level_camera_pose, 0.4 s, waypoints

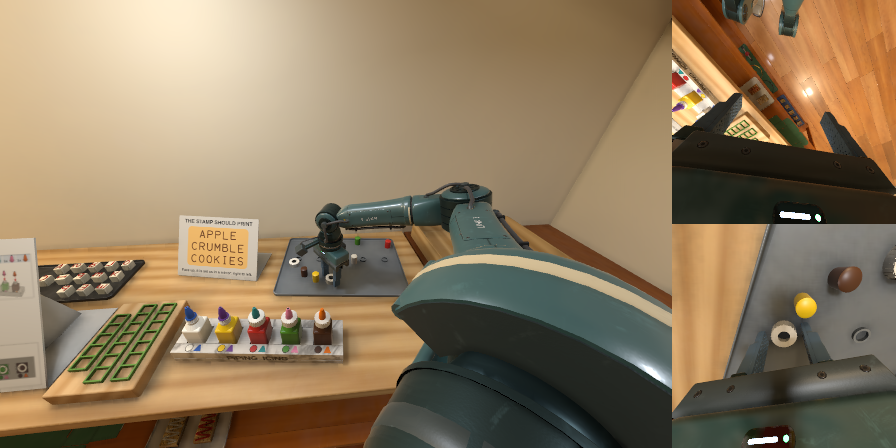R -16 495 499, 0 100 0, -61 0 79, 46. L -318 237 -13, 0 100 0, -67 0 -74, 110. Base. Head -48 31. Camera 517, 0 52 85, 100 0 0
R496624375500600500439500579046 L421559247500600500433500426110 B500500500 E500500

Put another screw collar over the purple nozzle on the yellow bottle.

R496624375500600500439500579006
